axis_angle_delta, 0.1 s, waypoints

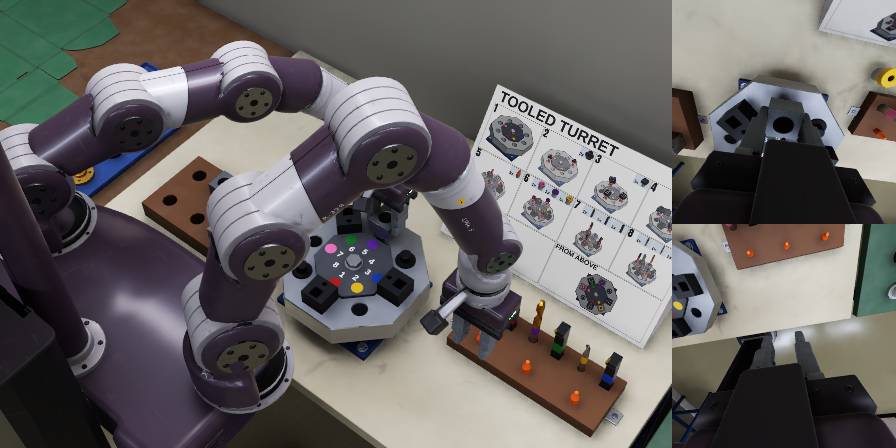R 332 -365 258, -1 0 -100, 1 -100 0, 31. L 515 -67 126, 0 1 -100, 0 -100 -1, 44. Base. Camera -291 -690 1362, 47 43 -77, 64 -77 -4

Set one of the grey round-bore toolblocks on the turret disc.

right position: 0.0 0.0 0.0; rotation: -0.27 -0.15 -0.95 0.2
left position: 0.0 0.0 -0.2; rotation: 0.69 0.04 -0.73 0.2; gripper: 3.2
base: 0.0 0.0 0.0
